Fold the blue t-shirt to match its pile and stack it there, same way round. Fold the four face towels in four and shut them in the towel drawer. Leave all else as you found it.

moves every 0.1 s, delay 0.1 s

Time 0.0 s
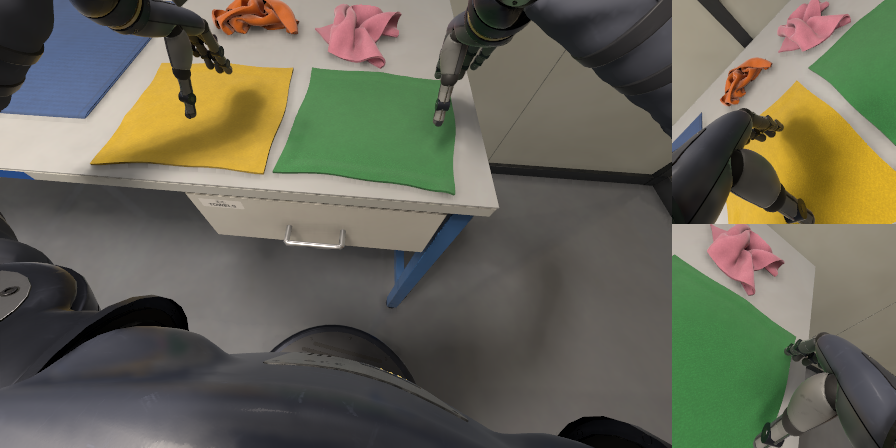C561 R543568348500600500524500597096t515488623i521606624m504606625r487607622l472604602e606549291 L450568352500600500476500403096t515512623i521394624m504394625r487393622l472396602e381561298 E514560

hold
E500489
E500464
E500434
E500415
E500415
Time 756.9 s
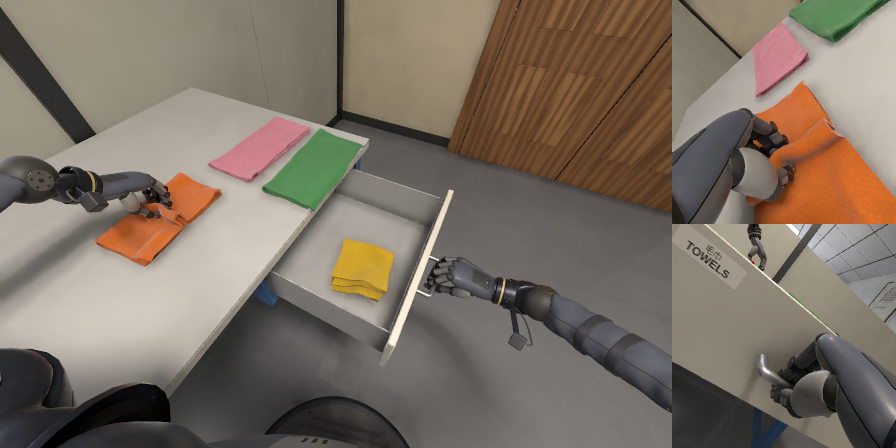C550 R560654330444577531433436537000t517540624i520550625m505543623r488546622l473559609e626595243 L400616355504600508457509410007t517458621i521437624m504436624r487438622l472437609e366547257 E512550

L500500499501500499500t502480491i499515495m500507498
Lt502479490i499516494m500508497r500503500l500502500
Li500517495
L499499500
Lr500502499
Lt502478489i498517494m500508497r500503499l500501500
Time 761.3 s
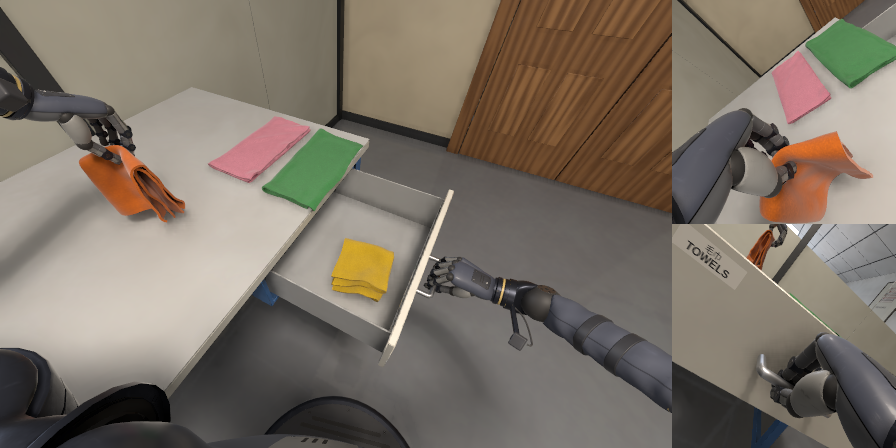C550 R560654330444577531433436537000t517540624i520550625m506543623r488546621l473559609e626595243 L401576355502600503457503410005t517459622i521438626m505440625r487444622l472443609e366547258 E512550

hold
hold
hold
hold
hold
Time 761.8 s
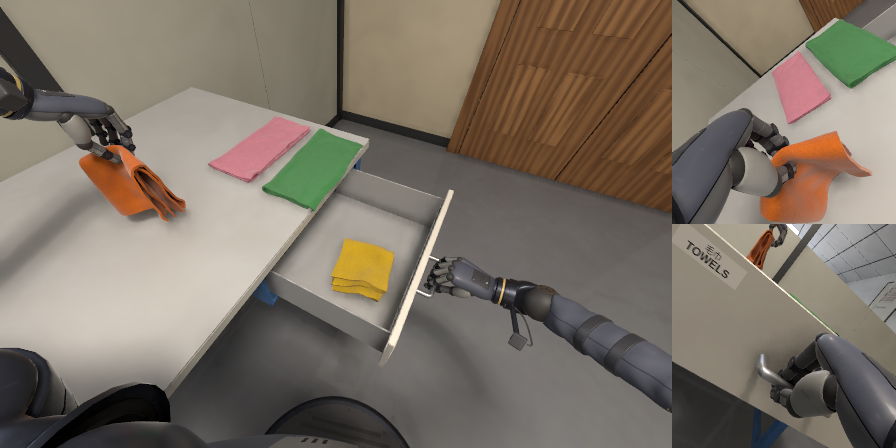C550 R560654330444577531433436537000t517540624i520550625m506543623r488546621l473559609e626595243 L401576355502600503457503410005t517458622i521438626m505440625r487444622l472443609e366547258 E512550

hold
hold
hold
hold
hold
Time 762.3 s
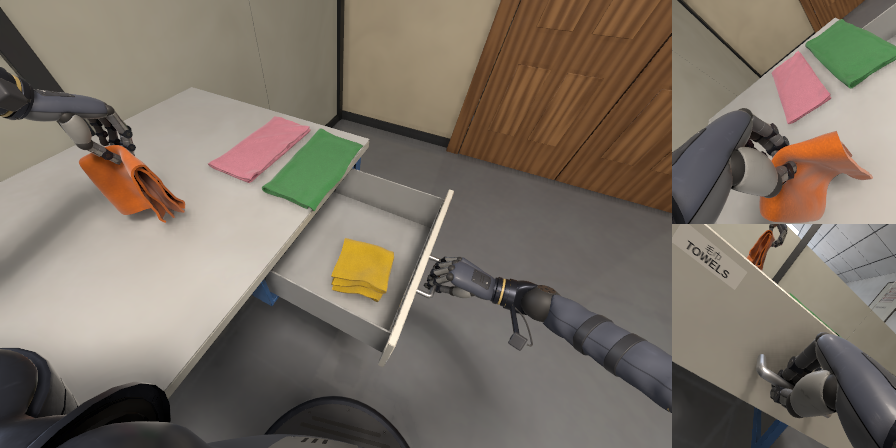C550 R560654330444577531433436537000t517540624i520550625m506543623r488546621l473559609e626595243 L401576355502600503457503410005t517458622i521438626m505440625r487444622l472443609e366547258 E512550

hold
hold
hold
hold
hold
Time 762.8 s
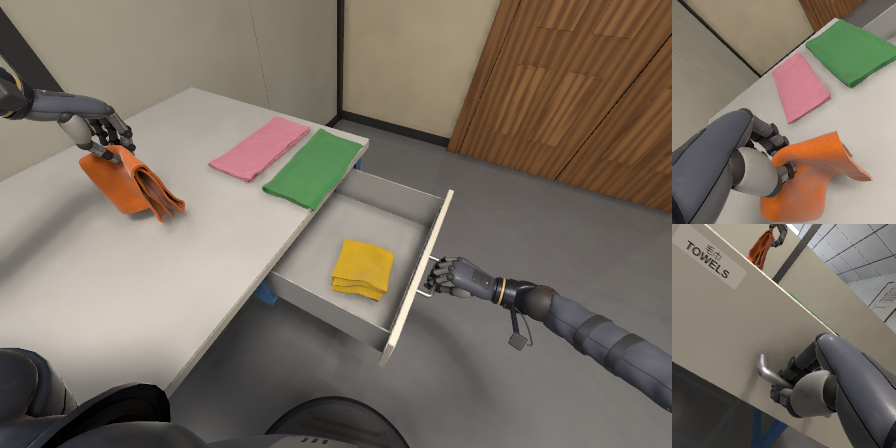C550 R560654330444577531433436537000t517540624i520550625m506543623r488546621l473559609e626595243 L401576355502600503457503410005t517458622i521438626m505440625r487444622l472443609e366547258 E512550

hold
hold
hold
hold
hold
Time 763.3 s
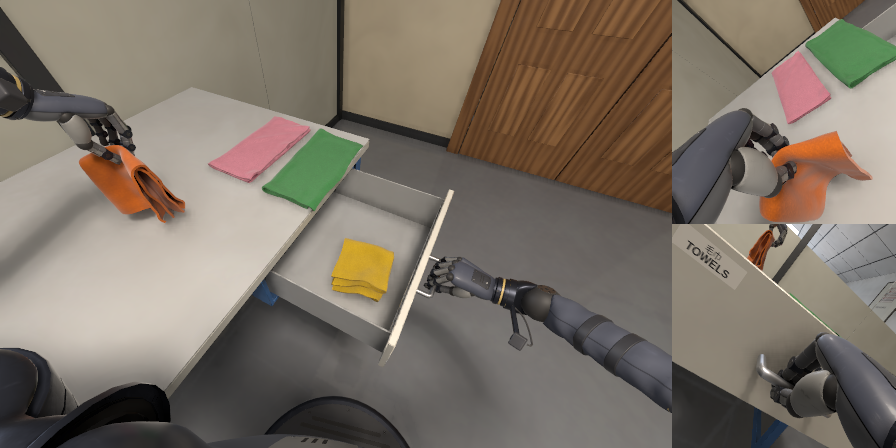C550 R560654330444577531433436537000t517540624i520550625m506543623r488546621l473559609e626595243 L401576355502600503457503410005t517458622i521438626m505440625r487444622l472443609e366547258 E512550

hold
hold
hold
hold
hold
hold
hold
hold
hold
hold
hold
Rt506530485r501497499
hold
hold
hold
hold
hold
hold
hold
hold
hold
hold
hold
hold
hold
hold
hold
hold
hold
hold
hold
hold
hold
hold
hold
hold
Lt502475487
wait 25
L503499498
L507499498
L511498497
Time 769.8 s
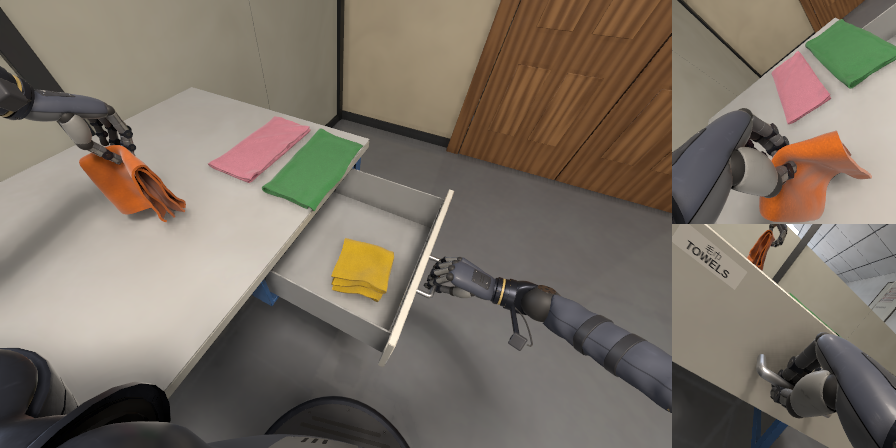C550 R560654330444577531433436537000t517540624i520550625m506543623r488546622l473559609e626595243 L401576355502600503457503410005t517458622i521438626m505440625r487444622l472443609e366547258 E512550

L514498496
L517498495
L521498495
L526497494500499500500
L529496493
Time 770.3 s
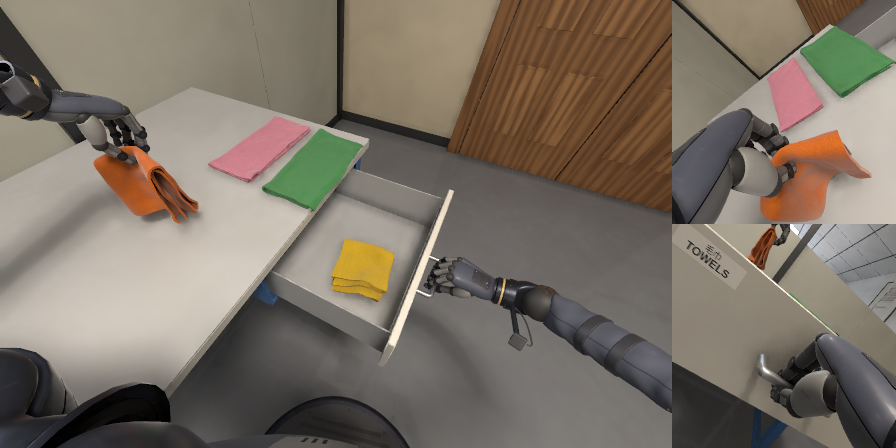C550 R560654330444577531433436537000t517540624i520550625m506543623r488547622l473559609e626595243 L410576353502600503457503410005t517458622i521438626m505440625r487444622l472443609e366548260 E512550

L529497493
L529497493
L529497492499499500500
L530498492
L530498493
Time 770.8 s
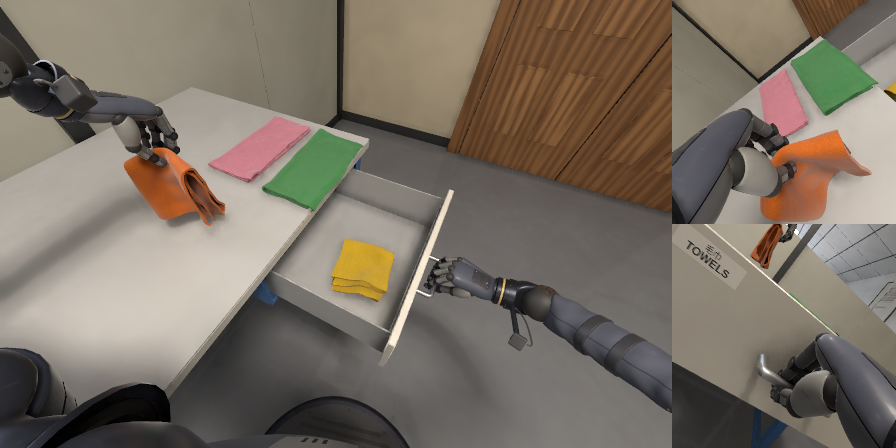C550 R560654330444577531433436537000t517540624i520550625m506543623r488547622l473559609e626595243 L426574349502600502459503409005t517458622i521438626m505440625r487444622l472443609e367550266 E512550

L529498493
L529498492500499500500
L530499492e508504523
L530500492499499500500e509503525
L529500491e512503525
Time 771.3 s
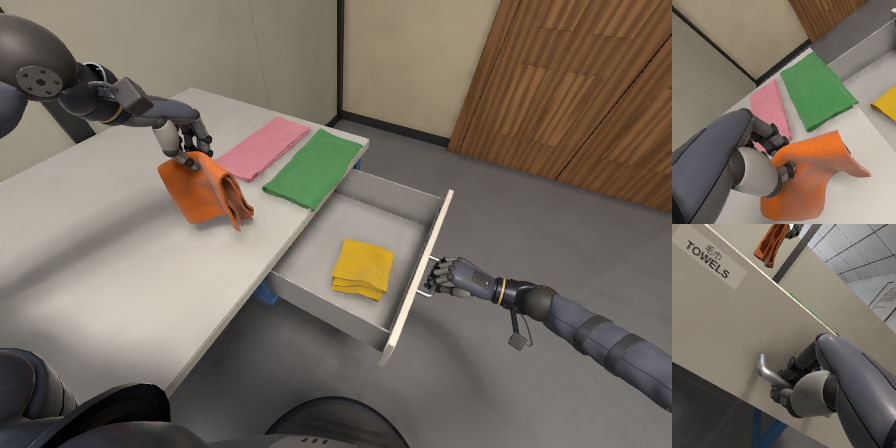C550 R560654330444577531433436537000t517540624i520550625m506543623r488547622l473559609e626595243 L443574346501600502460502408005t517458622i521438626m505440625r487444622l472443609e371554277 E512550

L529499491500499501500e514503527
L529499492
L530499492499499500500
L529499492
L529499491499499500500
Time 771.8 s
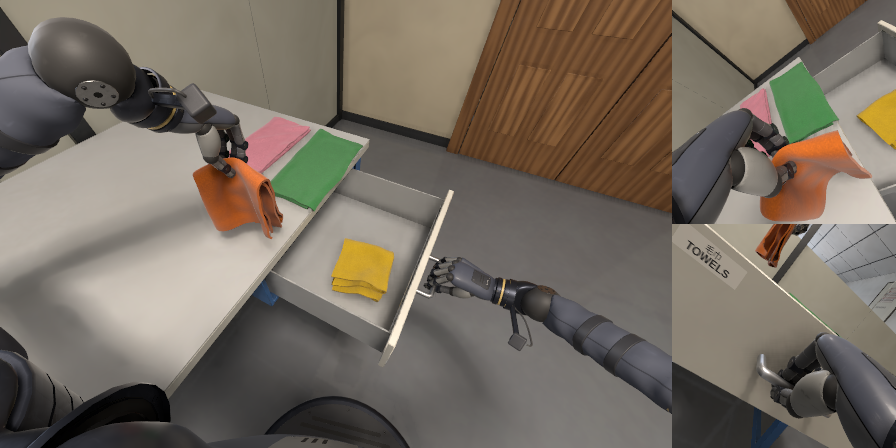C550 R560654330444577531433436537000t517540624i520550625m506543623r488546622l473559609e626595243 L459574342501600501462501408005t517458622i521438626m505440625r487444622l472443609e379555292 E512550

L529500491
L530500491500498500500
L529499491
L529499491499499501500
L529500491499499501500
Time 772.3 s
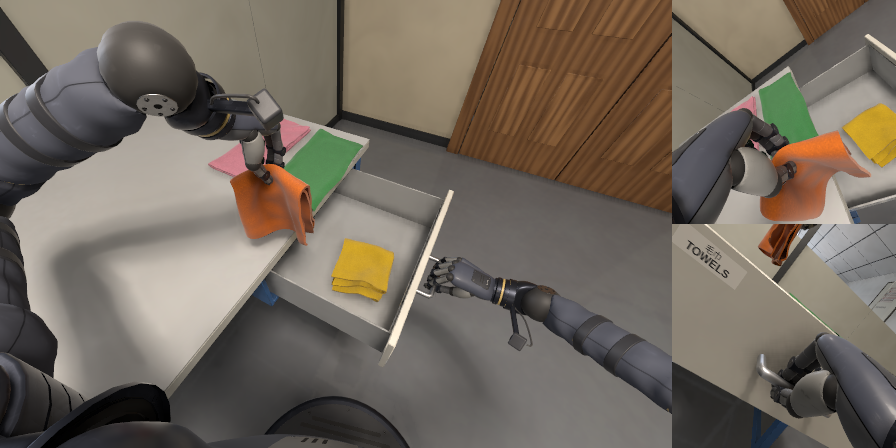C550 R560654330444577531433436537000t517540624i520550625m506543623r488546622l473559609e626595243 L475574337501600500464500407005t517458622i521438626m505440625r487444622l472443609e391556307 E512550

L529499491499498500500
L529499489e530493520
L528501489500499500500e528490517
L528505490500498500500e526487514
L527509490499498500500e526491513
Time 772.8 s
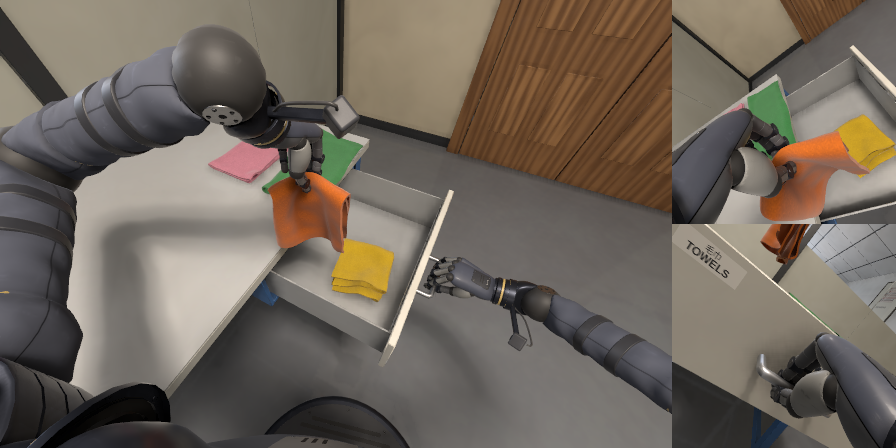C550 R560654330444577531433436537000t517540624i520550625m506543623r488546622l473559609e626595243 L491574332500600498466498406005t517458622i521438626m505440625r487444622l472443609e407554319 E512550

L525511490e525490510
L524514490499499500500e522491509
L523516490499498500500e524497509
L521519491e524505508
L519522492499499500500e524509506
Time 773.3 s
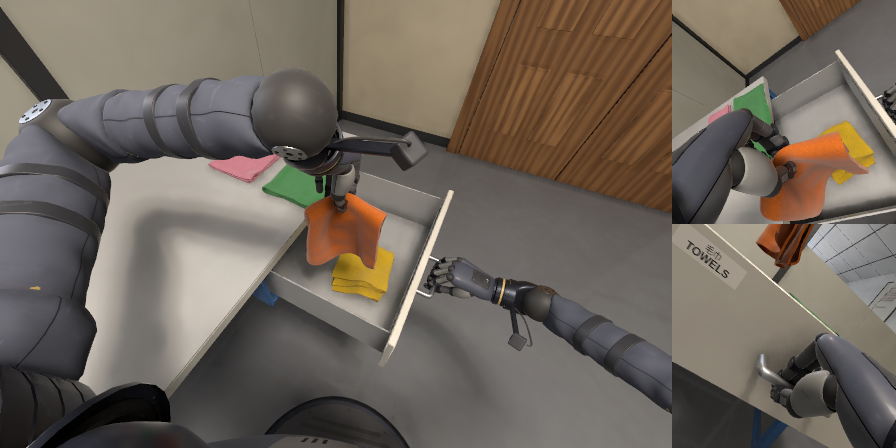C550 R560654330444577531433436537000t517540624i520550625m506543623r488546622l473559609e626595243 L506581327499600496469496405005t517458622i521438626m505440625r487444622l472443609e421549325 E512550

L516523493499499500500
L513525494499499500500
L507528495t502474487
L502530496
Rt506529486r500496498 L500529496499500500500
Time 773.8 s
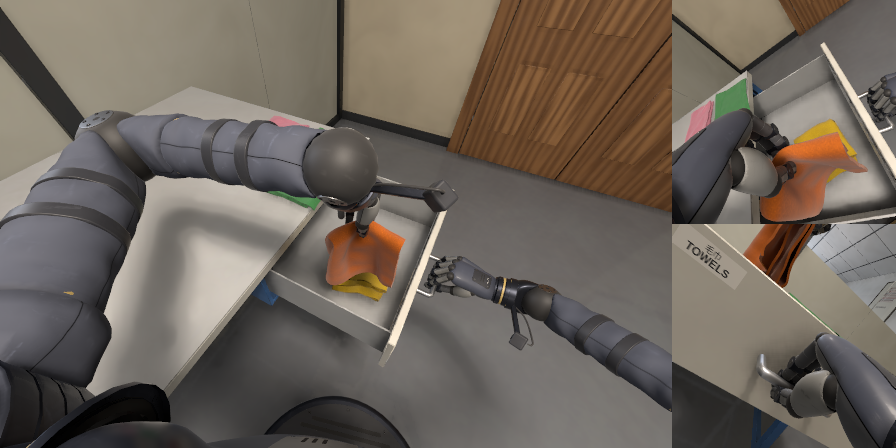C550 R560653330444577531433436537000t517540624i520550625m506543623r488546622l473559609e626595243 L514594324499600495471495404005t517458622i521438626m505440625r487444622l472443609e430555328 E512550

L499529496r500501500
L498526496
Rr501495497 L498523495500500500500
L498519496e499507498
L498515497
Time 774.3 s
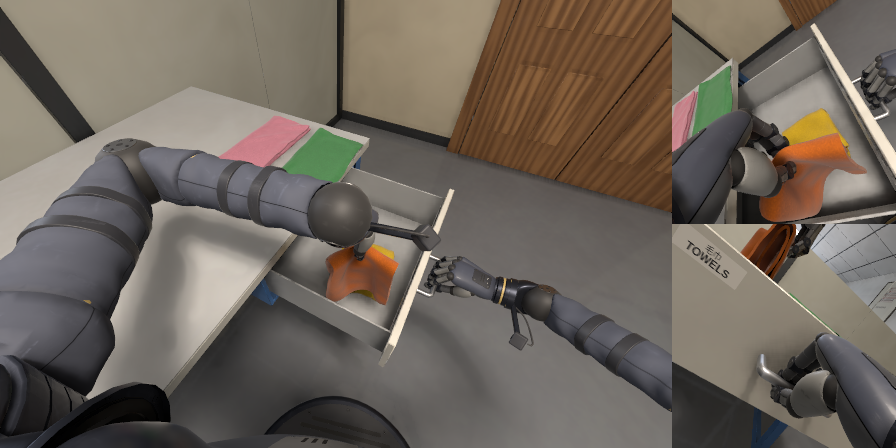C550 R560653330444577531433436537000t517540624i520550625m506543623r488546622l473559609e626595243 L513610322499600494471493405005t517458622i521438626m505440625r487444622l472443609e430565327 E512550

L498511497
L499508497
hold
hold
hold
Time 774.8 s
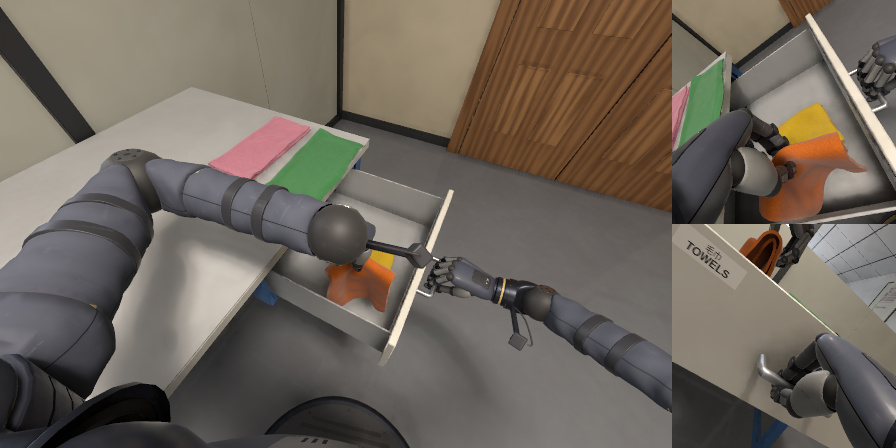C550 R560654330444577531433436537000t517540624i520550625m506543623r488546621l472559609e626595243 L513616321499600494471493405005t517458622i521438626m505440625r487444622l472443609e429568326 E512550

L499500499
L499502499
L499504498
L499506498499500501500
L500508497
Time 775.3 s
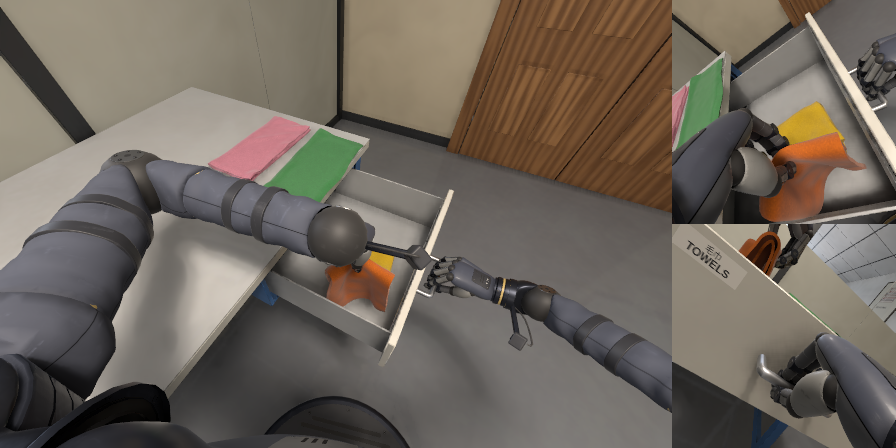C550 R560654330444577531433436537000t517540624i520550625m506543623r488546621l472559609e626595243 L513617321499600494471493405005t517458622i521438626m505440625r487444622l472443609e429568326 E512550

Rr501496498 L500511498
L499513499499500500500
L500513501
L501511504499500500500
L502508508499500500500
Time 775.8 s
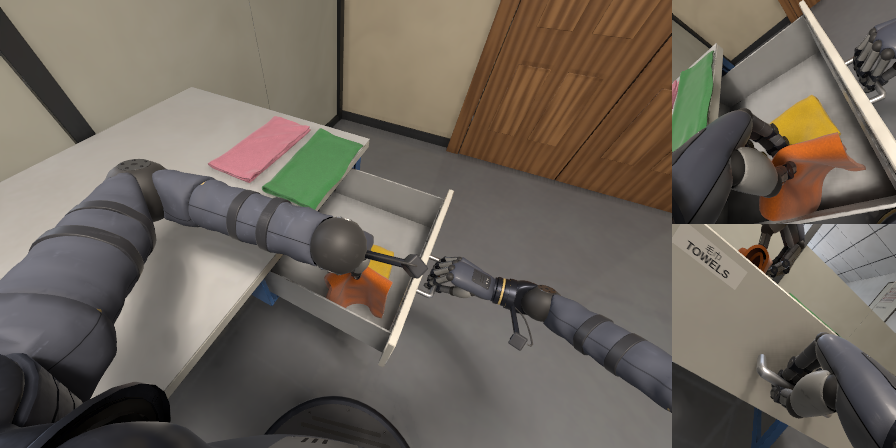C550 R560654330444577531433436537000t517540624i520550625m506543623r488546621l472559609e626595243 L513623320498600492471491405005t517459622i521438626m505440625r487444622l472443609e429572325 E512550

L503506511499499500500
L504504512499500500500
L504503513499500500500
Rt505529486 L504504513499500500500
L504505512499500500500e503497501
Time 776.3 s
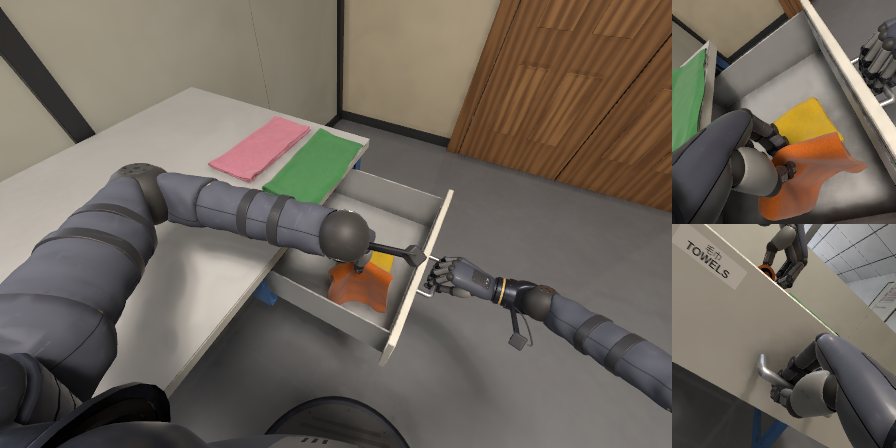C550 R560654330444577531433436537000t517540624i520550625m506543623r488546621l472559609e626595243 L514627327497599489471489405005t517459623i521438626m505440625r487445622l472443609e429573325 E512550

L503506511499500501500i499520493
L503507511498500501500
L503508511l500501500
L503507511499500500500m500509497r500501500
L503508511499500500500
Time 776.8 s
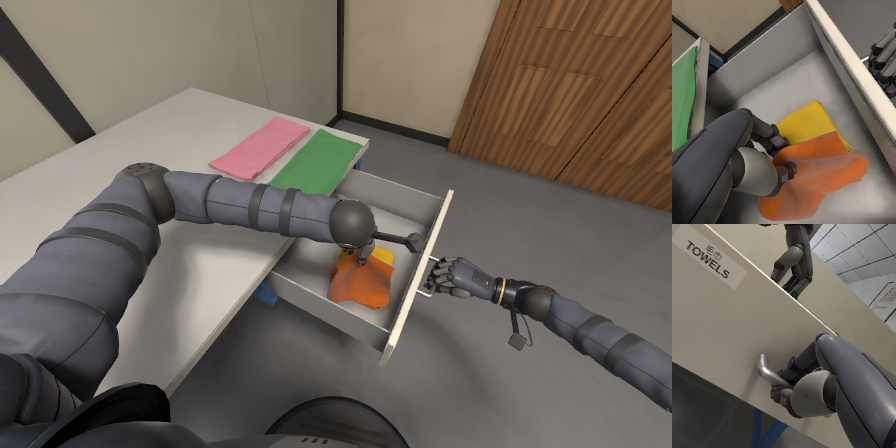C550 R560654330444577531433436537000t517540624i520550625m506543623r488546621l472559609e626595243 L516631333496599486471486405005t517459623i522439626m505440625r487445622l472443609e430573325 E512550

L504509510498500500500
L503509510t502472486i498520492m500509496r501502500
L503508509499500500500
L502508508499500501500
L502507506499500501500
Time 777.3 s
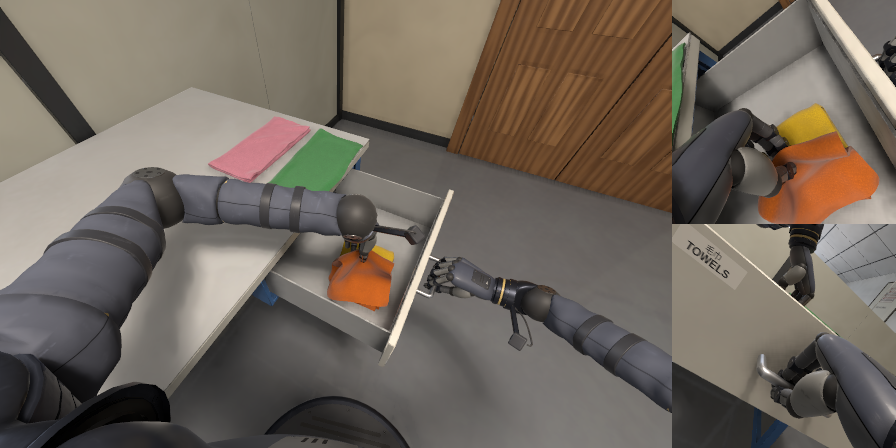C550 R560654330444577531433436537000t517540624i520550625m506543623r488546621l472559609e626595243 L518636339496599483471483406005t516459623i520439626m504441625r488446622l472444609e432575325 E512550

L501505504499500500500
L501503503
L500501502
hold
hold
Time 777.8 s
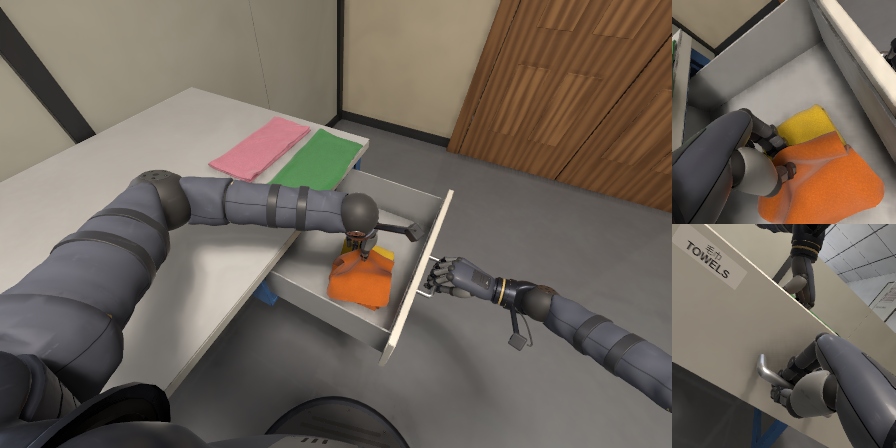C550 R560654330444577531433436537000t517540624i520550625m506543623r488546621l472559609e626595243 L519639342495598482471481406004t516459623i520439626m504441625r488446622l472444609e434576325 E512550

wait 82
Rt504529486
hold
hold
Rt505529486
hold
hold
L500500501499500500500
L501500504
L502499506
L503499508499499500500
L503499511
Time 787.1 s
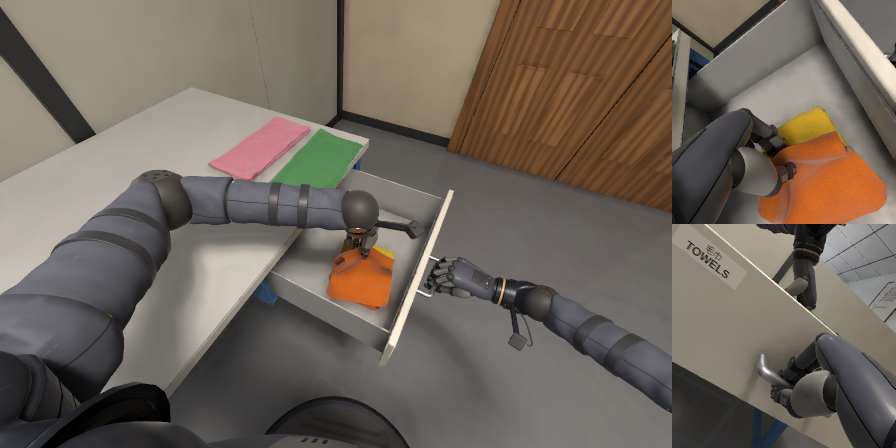C550 R560654330444577531433436537000t516540624i520550625m506543623r488546621l472559609e626595243 L520639343495598481471480406005t516459623i520439626m504441625r488446622l472444609e434576325 E512550

L504500513498500501500
L504500514
L504500514498500500500e508494503
L504501513498500500500e508496502
L504502513499500501500
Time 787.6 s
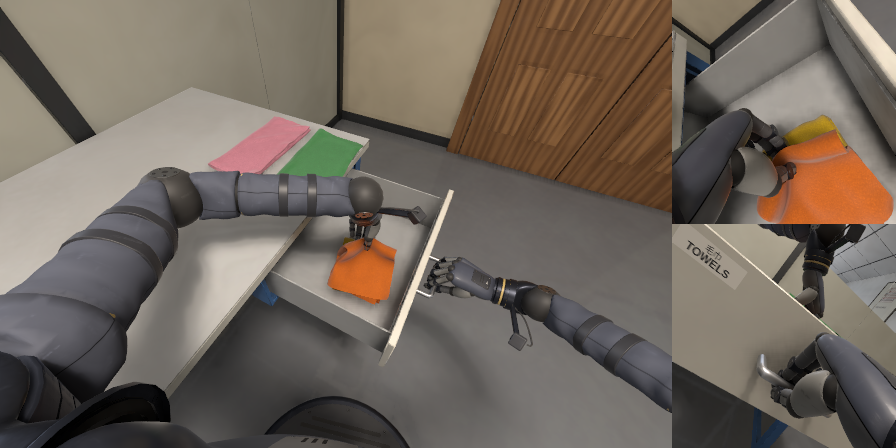C550 R560654330444577531433436537000t516540624i520550625m506543623r488546621l472559609e626595243 L522639350494597478472477407005t516459623i520439626m504441625r488446622l472444609e438575326 E512550

L503505511499500501500
L503508511498500500500
L503510509
L502511507499500500500
L501512506498500501500
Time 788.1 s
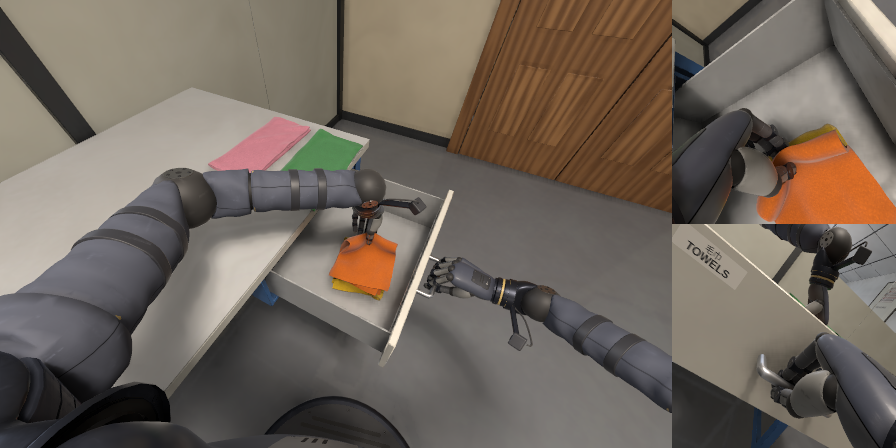C550 R560654330444577531433436537000t516540624i520550625m506543623r488546621l472559609e626595243 L524643357493596474472473408005t516459623i520439626m504441625r488446622l472444609e442576326 E512550

L501513505
L501511504499499500500
L501509503499499500500
L501507502499500501500
L500505500
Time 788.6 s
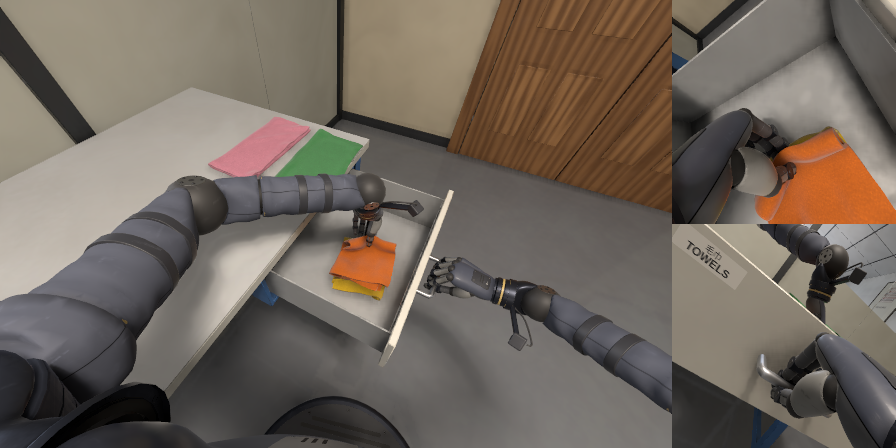C550 R560654330444577531433436537000t516540624i520550625m506543623r488546621l472559609e626595243 L525650360492595471473470409005t516459623i520439626m504441625r488446622l472444609e446579325 E512550

hold
hold
hold
L500499501495500501500
L500499502491500502500
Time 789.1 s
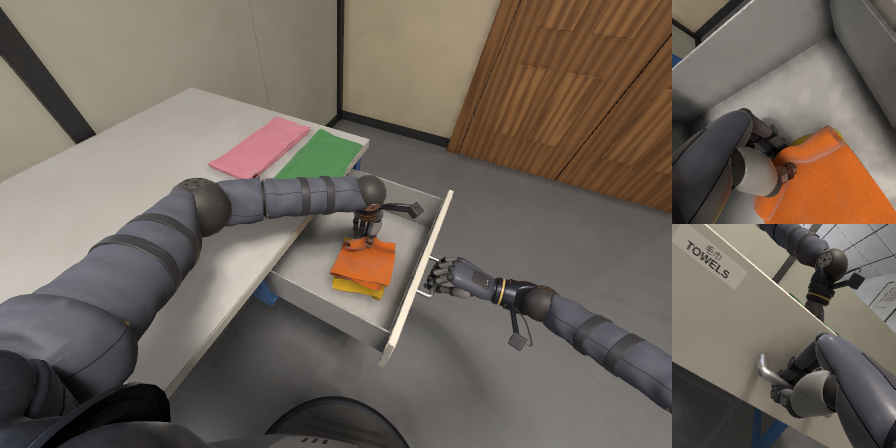C550 R560654330444577531433436537000t516540624i520550625m506543623r488546621l472559609e626595243 L525651360491595470472469409005t516459623i520439626m504441625r488446622l472444609e447580325 E512550

L501499501490500503500
L501499501490500503500
L500499501490500503500
L500500502491500503500
L501500502495500502500t502479491i500515495m500506498r500499499l500499500
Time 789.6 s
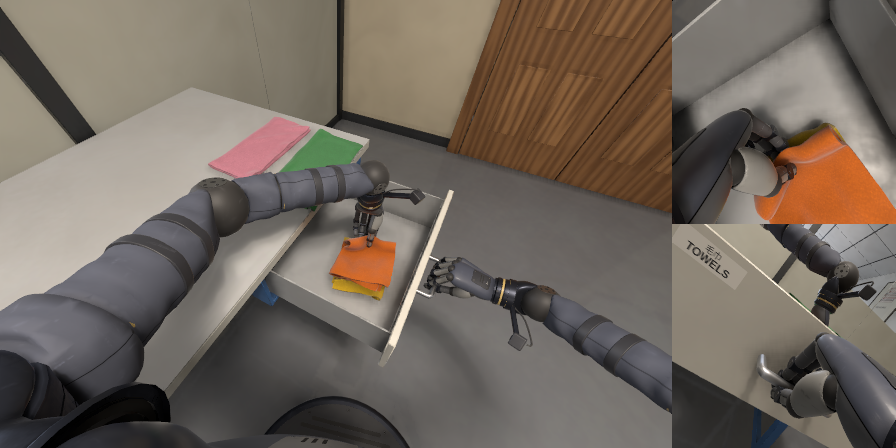C550 R560654330444577531433436537000t516540624i520550625m506543623r488546621l472559609e626595243 L525651360486587452475450417005t516460623i520440626m504441625r488446622l472444609e454580325 E512550

L501500503500500500500t500495498i501506498m500501500r500494500l500495500
L500501504t499506501i501499500m500497501r500492500l500493500
L501502504502500499500t499507500r500493500l500493500
L502501504503500499500t499511500i500495499m501494499r500493500l500493500
L501501503503500499500t499507500i500497499m500497499r500497500l500497500
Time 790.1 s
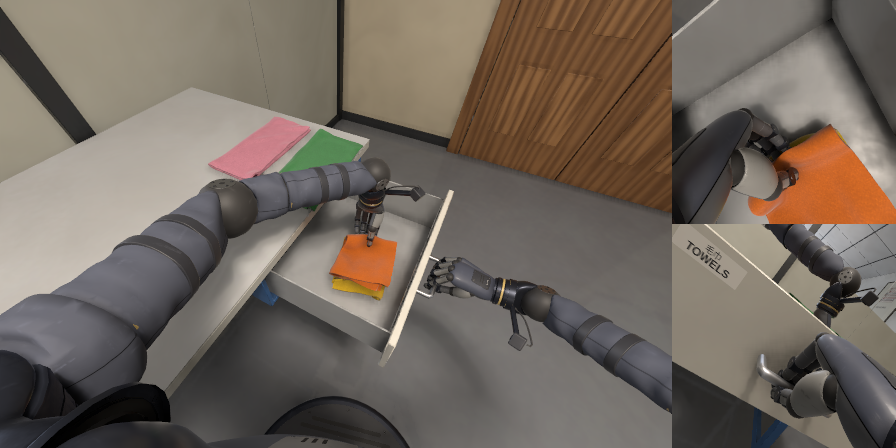C550 R560654330444577531433436537000t516540624i520550625m506543623r488546621l472559609e626595243 L525652362486587452475450417014t515467624i521438626m504438626r488438622l472436609e458580324 E512550

L501500503503500499500t499509500i500493499m500494500r500494500l500494500
L501499504504500499500t500504500i500495500
L501499505505500499500t500504500i500494500m500494500r500494500l500493500
L501499504506500498500t500503500m500495500r500495500l500495500e495496503
L501500504505500498500t500505500i500495500m500495500r500495500l500494500
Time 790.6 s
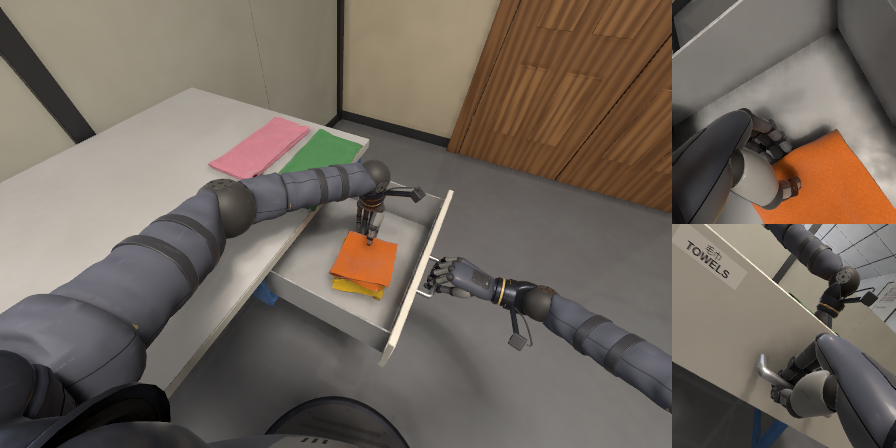C550 R560654330444577531433436537000t516540624i520550625m506543623r488546621l472559609e626595243 L526652365488590458474457414032t515477624i521430625m504430625r488430622l472428609e457580324 E512550

L501499504505500498500m500496500r500496500
L501499504505500499500t500505500i500495500m500495500r500495500l500495500
L501499504505500499500
L501499505505500498500t500505500i500496500m500496500r500496500l500496500
L501498505505500498500i500496500m500497500r500496500l500496500
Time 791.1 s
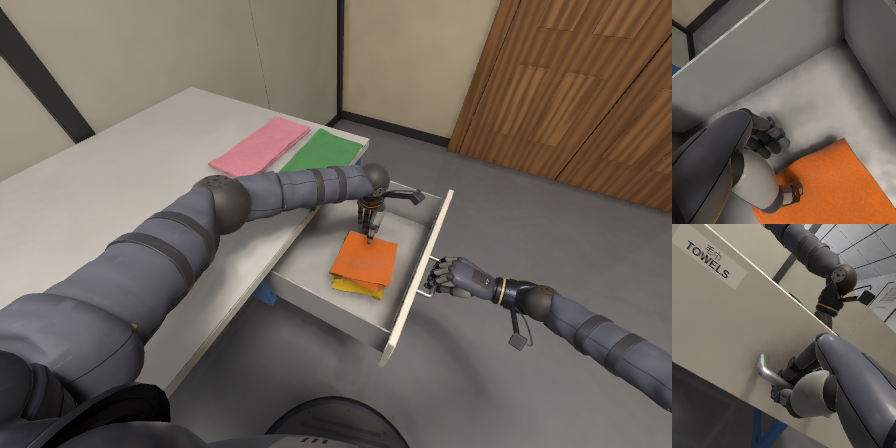C550 R560654330444577531433436537000t516540624i520550625m506543623r488546621l472559609e626595243 L527652368490594467472466410045t514483624i521423625m504423625r488423622l472421609e455579325 E512550

L501498504505500498500t501504500i500496500m500496500r500496500l500496500
L501498504506500498500t501504500i500497500m500497500r500496500l501497500
L501498505505500499500t500504500i500497500m500497500r500497500l501497500
L501496504505500499500t500503500i500497500m500497500r500497500l500497500
L501486503506500498500t500502500l500498500
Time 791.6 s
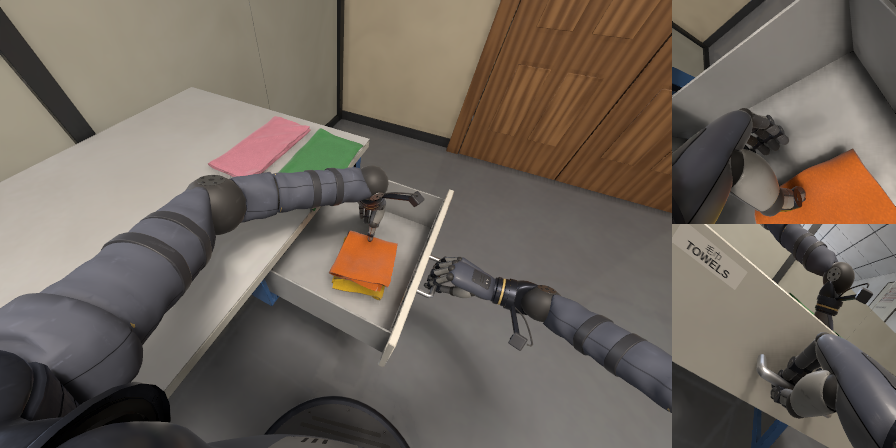C550 R560654330444577531433436537000t516540624i520550625m506543623r488546621l472559609e626595243 L528651371493597476472475407056t515489624i521418625m504418625r488417622l473414609e453579325 E512550

L500476502507500498500t500502500i500497500m500498500r500498500l500498500
L500471501507500498500
L500472500506500498500t500502500m500498500r500498500l500499500
L500471501506500498500e491485504
L501473501506500498500
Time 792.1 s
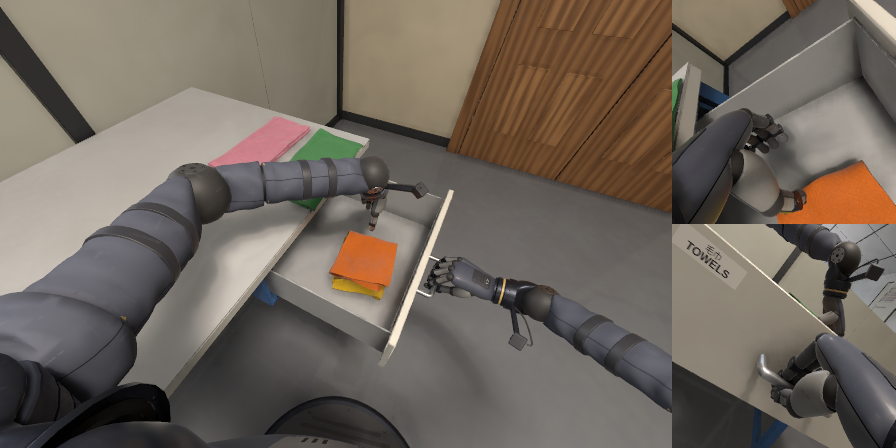C550 R560654330444577531433436537000t516540624i520550625m506543623r488546621l472559609e626595243 L528638373497599489471488405062t515492624i521415625m504415625r488414622l472412609e448574327 E512550

L500483501
hold
hold
Rr501497498
hold
R502499496
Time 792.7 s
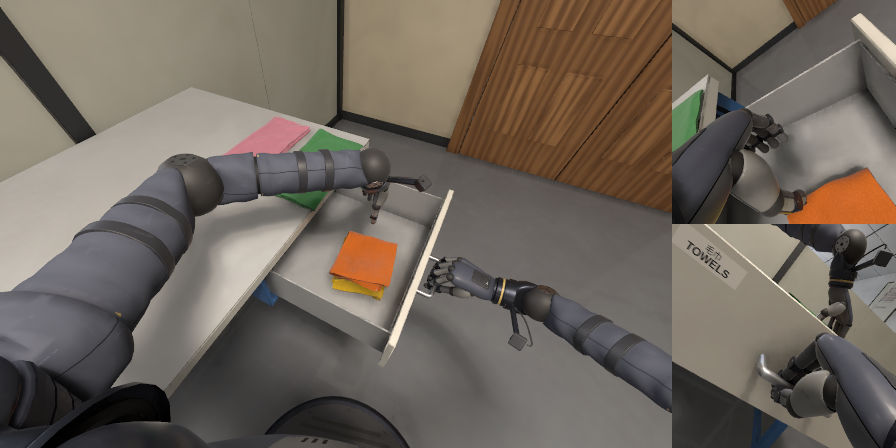C550 R560654330444577531433436537000t516540624i520550625m506543623r488546621l473559609e626595243 L529633374498600493471493405063t515492624i521414625m504414625r488414622l472411609e446571328 E512550

R505498495
R507498494
R507499493
R507499493
R507498494
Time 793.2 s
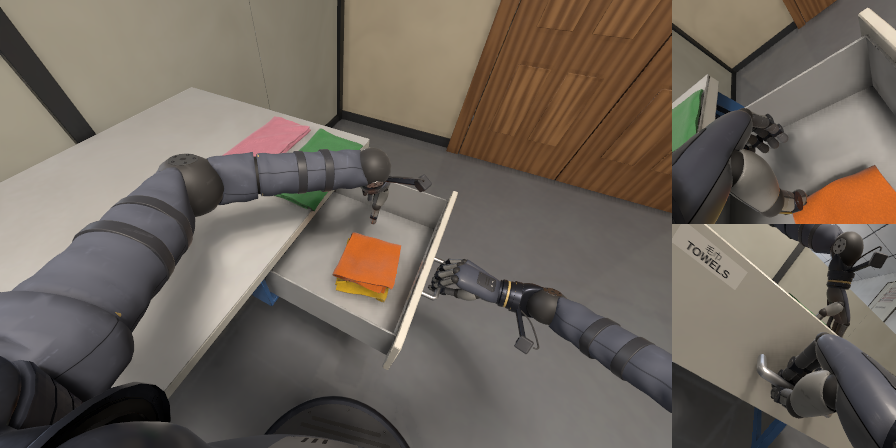C550 R563654328444577531433436537000t516541624i520550625m506543623r488546621l473559609e627594242 L529633373498600493471493405063t515492624i521414625m504414625r488414622l472411609e446571327 E512550

R504498495
hold
hold
R503498496
R506498494
R507498493
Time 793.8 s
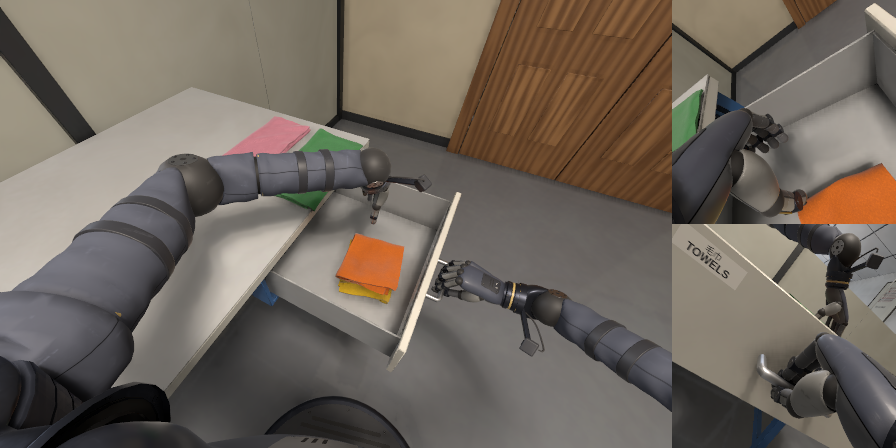C550 R565654327443577531433436537000t516540624i520550625m506543623r488546621l473559609e627594241 L529633373498600493471493405063t515492624i521414625m504414625r488414622l472411609e446571327 E512550

R507498493
R507498494
R506498494
R504498495
hold
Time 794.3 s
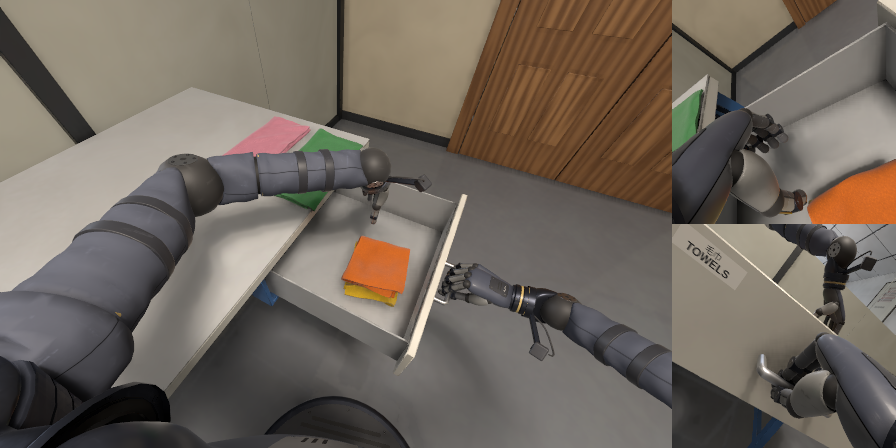C550 R568654325444577531433436537000t516540624i520550625m506543623r488546621l473559609e628593239 L529633373498600493471493405063t515492624i521414625m504414625r488414622l472411609e446571327 E512550

hold
hold
R503498495
R506498494
R507498493
R507498493
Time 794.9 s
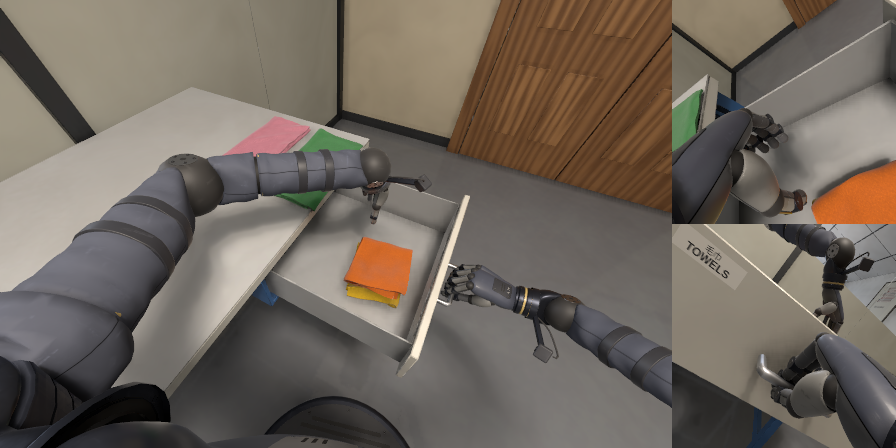C550 R570654324443577531433436537000t516540624i520550625m506543623r488546621l473559609e629592238 L529633373498600493471493405063t515492624i521414625m504414625r488414622l472411609e446571327 E512550

R509498492
R511498491t503531484i499481491
R512498491 L501498498
hold
L502498497501500500500
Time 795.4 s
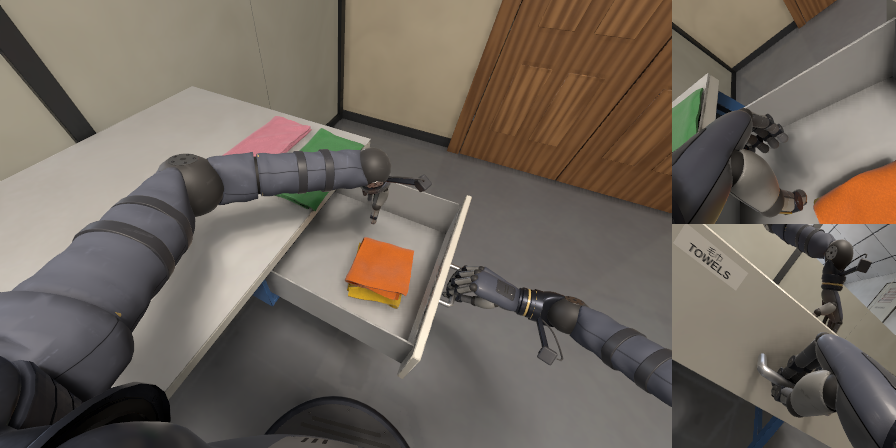C550 R571654323443576530433436537000t517543624i521553626m506545624r487549622l472560609e630592237 L529633373498600493471492405063t515492624i521414625m504414625r488414622l472411609e446571327 E512550

hold
hold
R507498494 L501498498
R503498496
R499497497
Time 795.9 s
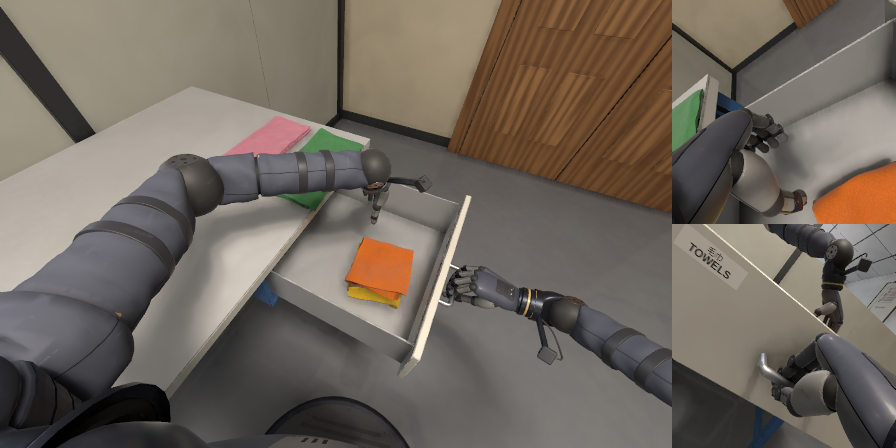C550 R571654323443577530433436537000t517543623i521553626m506545624r487549623l472560609e629592237 L529633373498600493471493405063t515492624i521414625m504414625r488414622l472411609e446571327 E512550

R496497499 L499498499
R496497499
Ri498481491r501497498 L498499500
R497498499
Ri498482492 L498499499500499500500
